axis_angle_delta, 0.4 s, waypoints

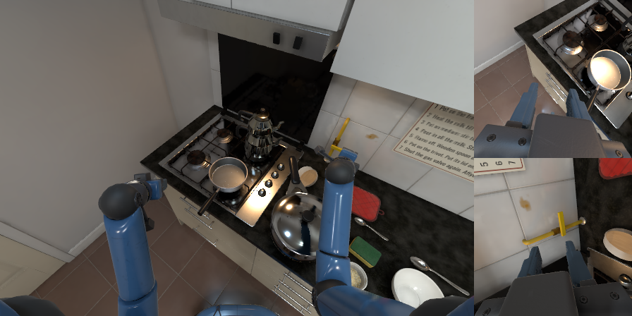R 617 -406 310, 71 -51 -49, -40 29 -87, 40. L 470 259 348, 67 6 -74, 10 -100 0, 46. Base. Head 0 50. Camera 107 0 911, 64 0 -77, 0 -100 0

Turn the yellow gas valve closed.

done
